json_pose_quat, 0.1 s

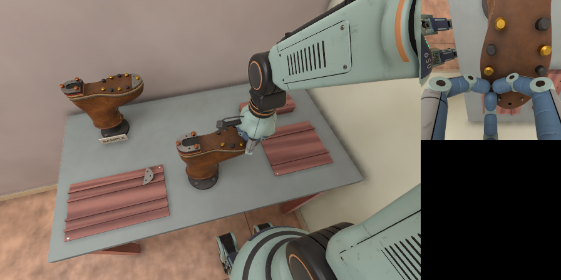R 286 15 246, 0 1 -100, 87 -50 -1, 6, tips 0 -10 132, 9 6 132, -11 6 132. Base. Head -14 60. Camera 37 194 746, 49 -12 -86, -24 -97 0
{"arm": {"position": [0.286, 0.015, 0.246], "rotation": [0.004, -0.866, -0.501, 0.000], "gripper": 0.006, "thumb": [0.000, -0.010, 0.132], "index": [0.009, 0.006, 0.132], "middle": [-0.011, 0.006, 0.132]}, "base": [0.000, 0.000, 0.000], "head": [-0.246, 1.043]}

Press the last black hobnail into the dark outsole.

{"arm": {"position": [0.287, 0.015, 0.247], "rotation": [0.004, -0.866, -0.500, 0.001], "gripper": 0.007, "thumb": [0.000, -0.012, 0.132], "index": [0.010, 0.007, 0.132], "middle": [-0.012, 0.007, 0.132]}}
